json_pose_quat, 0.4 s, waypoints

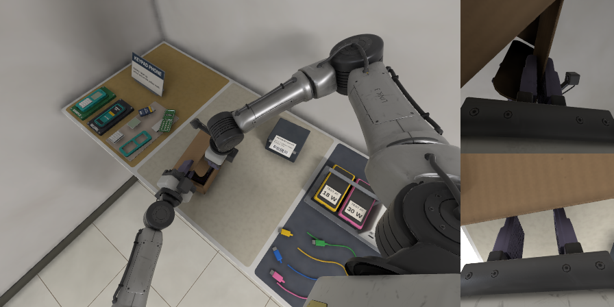R 435 -287 112, 17 3 -99, 15 -99 0, 40. L 488 -211 115, 28 -95 -11, 64 10 77, 6. Base. Head -52 61. Camera 201 -52 735, 30 -38 -87, -78 -62 0
{"right": {"position": [0.435, -0.287, 0.112], "rotation": [0.007, -0.993, -0.076, -0.086], "gripper": 0.040}, "left": {"position": [0.488, -0.211, 0.115], "rotation": [0.653, 0.658, 0.350, -0.134], "gripper": 0.006}, "base": [0.000, 0.000, 0.000], "head": [-0.902, 1.062]}

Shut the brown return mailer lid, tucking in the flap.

{"right": {"position": [0.438, -0.286, 0.099], "rotation": [0.006, -0.993, -0.075, -0.087]}, "left": {"position": [0.480, -0.212, 0.106], "rotation": [0.668, 0.673, 0.306, -0.088]}, "head": [-0.904, 1.060]}
